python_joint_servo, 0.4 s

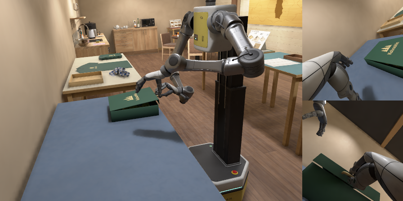R joints 21 19 -96 80 -81 -100 119, 433 -11 100, 93 -1 -37, 37 -1 93, 0, tips 17 42 133, 24 56 135, 7 55 135, -11 58 130. L joints 9 67 -30 127 35 -40 35, 557 302 232, 21 -17 -96, -87 41 -26, 104, tips 9 10 133, 25 -112 135, 6 -113 135, -11 -113 132. Torso joints 872. Base. Camera 806 1484 649, -20 -91 -36, -97 24 -7
right.servo_j([0.367, 0.336, -1.679, 1.401, -1.420, -1.739, 2.083])
right.gripper.move(0.000)
right.move_thumb(0.017, 0.042, 0.133)
right.move_index(0.024, 0.056, 0.135)
right.move_middle(0.007, 0.055, 0.135)
right.move_ring(-0.011, 0.058, 0.130)
left.servo_j([0.153, 1.162, -0.528, 2.221, 0.619, -0.702, 0.610])
left.gripper.move(0.104)
left.move_thumb(0.009, 0.010, 0.133)
left.move_index(0.025, -0.112, 0.135)
left.move_middle(0.006, -0.113, 0.135)
left.move_ring(-0.011, -0.113, 0.132)
torso.move(0.872)
base.move(0.000, 0.000, 0.000)

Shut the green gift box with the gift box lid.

right.servo_j([0.364, 0.333, -1.679, 1.388, -1.421, -1.739, 2.094])
right.move_thumb(0.011, 0.055, 0.129)
right.move_index(0.024, 0.052, 0.133)
right.move_middle(0.006, 0.050, 0.133)
right.move_ring(-0.011, 0.055, 0.130)
left.move_thumb(0.008, 0.010, 0.133)
left.move_index(0.024, -0.113, 0.134)
left.move_middle(0.007, -0.113, 0.135)
